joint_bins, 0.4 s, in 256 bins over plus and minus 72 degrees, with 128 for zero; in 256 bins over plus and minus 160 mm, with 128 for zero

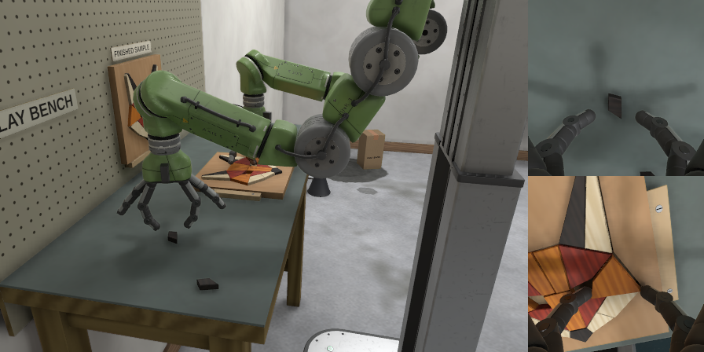R joints -2 -30 59 74 134 128 -121, 414 -189 35, 0 0 -100, -23 -97 0, 126, tips 18 -102 129, 18 104 128, -18 36 147, -18 -36 147. L joints 3 8 9 94 122 145 139, 485 222 39, -1 0 -100, -94 -35 1, 126, tips 18 103 128, 18 -103 128, -18 -31 147, -18 31 147. Torso joints 796. Base. Camera 142 895 449, 20 -90 -39, -98 -22 0

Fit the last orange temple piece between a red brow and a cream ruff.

128 128 128 128 128 127 128 255 128 128 128 128 128 128 128 128 128 128 128 128 128 129 123 127 137 117 136 255 128 127 129 128 128 128 128 128 128 128 128 128 128 128 128 128
